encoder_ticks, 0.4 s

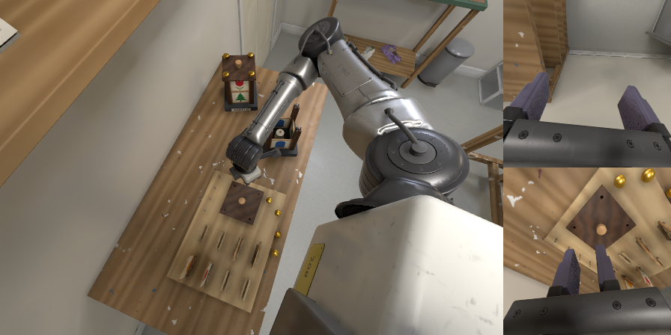R joints 68 59 -108 134 55 -74 22, 306 -240 223, 0 0 -100, -87 49 0, 24. L joints 77 101 -104 122 77 -66 23, 279 518 287, 0 0 -100, 0 100 0, 94. Torso joints 617. Base. Head -62 68. Camera 186 -50 860, 17 -33 -93, -89 -46 0
2827,2719,822,3577,2679,1209,2295,24,2921,3200,869,3440,2927,1293,2315,94,617,0,0,2048,1339,2827

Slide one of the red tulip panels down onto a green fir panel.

2775,2528,787,3589,2598,1147,2346,24,2921,3200,868,3440,2927,1295,2315,94,617,0,0,2048,1339,2827
